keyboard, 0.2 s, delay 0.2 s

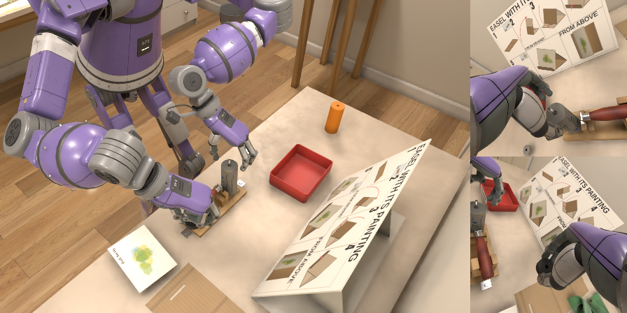R -70 620 401, 0 100 0, 100 0 1, 26, tips 16 25 124, 24 65 125, 6 66 125, -10 43 56. L 1 663 599, 0 100 0, -94 0 34, 58, tips 15 -11 125, 24 -84 126, 6 -84 125, -10 -40 66. Base. Camera 803, 1 74 68, 100 -2 0

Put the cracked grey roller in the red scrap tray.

R> x15 L> f10 x9 thumb 0 -3 0 index 0 4 0 middle 0 3 0
